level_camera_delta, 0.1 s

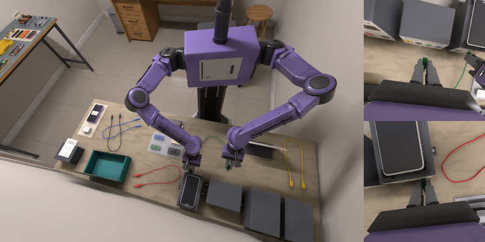R -48 959 170, -11 90 -42, -97 0 26, 12. L 147 869 171, -11 91 -40, -96 0 27, 12. Base. Camera 1851, -9 89 45, 99 10 0

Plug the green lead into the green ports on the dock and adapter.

R500503498500499500488 L500501498500500500488 B500500500
